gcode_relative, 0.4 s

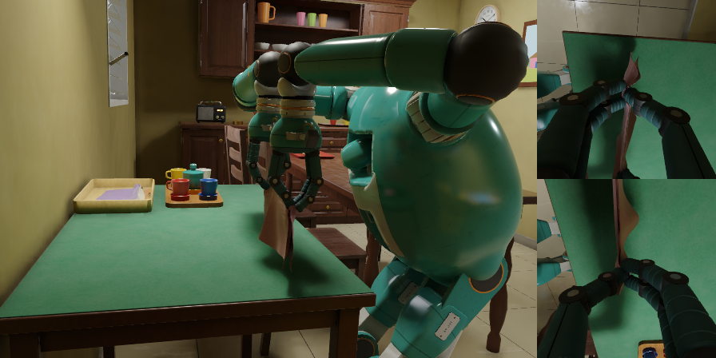R 390 111 935, 1 -1 -100, 100 9 1, 0, tips 0 -7 145, 12 3 146, -12 4 147. L 368 288 934, 0 0 -100, 100 9 0, 0, tips 0 5 146, 12 -9 147, -12 -7 147. Base. Camera 531 1032 1105, -15 -97 -17, -99 15 4

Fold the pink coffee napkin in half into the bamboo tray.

T1 G91 G1 X0.0 Y-0.3 Z8.3
T2 G91 G1 X0.0 Y0.1 Z8.3
